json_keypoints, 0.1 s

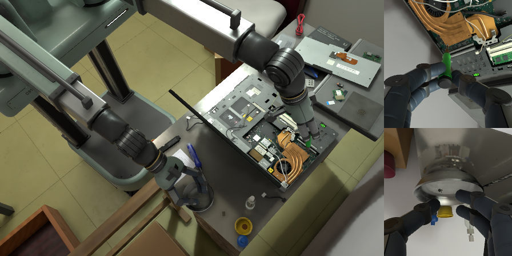R 681 -124 37, 70 10 -71, -15 99 -1, 20, tips 0 -19 146, 12 18 147, -12 18 147. L 832 172 134, 39 13 -91, -71 68 -21, 6, tips 0 11 145, 12 -11 146, -12 -13 146. Camera 864 -259 828, -36 32 -87, 78 62 -10
{"right": {"points": [596.6, -135.9, 121.3, 683.8, -143.7, 36.8, 677.9, -104.4, 36.5], "thumb": [0.0, -19.0, 145.7], "index": [11.5, 17.8, 146.7], "middle": [-11.5, 18.0, 146.9]}, "left": {"points": [784.6, 156.8, 243.1, 822.6, 180.8, 131.1, 841.2, 163.1, 136.7], "thumb": [0.0, 11.3, 145.5], "index": [11.5, -10.8, 145.8], "middle": [-11.5, -13.3, 146.2]}}

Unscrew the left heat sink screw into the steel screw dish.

{"right": {"points": [597.2, -135.9, 120.9, 684.3, -143.6, 36.4, 678.4, -104.3, 36.1], "thumb": [0.0, -19.1, 145.7], "index": [11.5, 17.7, 146.7], "middle": [-11.5, 17.6, 146.9]}, "left": {"points": [782.1, 149.5, 240.6, 819.1, 174.1, 128.7, 836.5, 166.3, 134.5], "thumb": [0.0, -4.0, 138.4], "index": [11.5, 0.5, 141.3], "middle": [-11.5, 0.7, 140.9]}}
